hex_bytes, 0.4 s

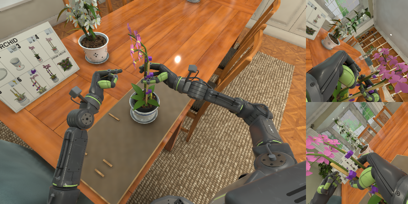R -4 505 519, -98 11 -14, -14 0 99, 49, tips 15 13 124, 24 79 125, 6 76 125, -10 40 66, -21 39 59. L -95 468 489, 83 -8 55, 55 -1 -83, 0, tips 21 -44 80, 18 -47 124, 6 -44 74, -10 -40 66, -22 -38 60. Base. Camera 1573, 6 80 60, 100 -7 0

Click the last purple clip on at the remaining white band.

8008008008008008009DA80C8607F38017BC7F47FB7BC7EA7FE7FF7E57FD8007E6800800800800800800FFF800800800800800800800800800800800800800800800800800800
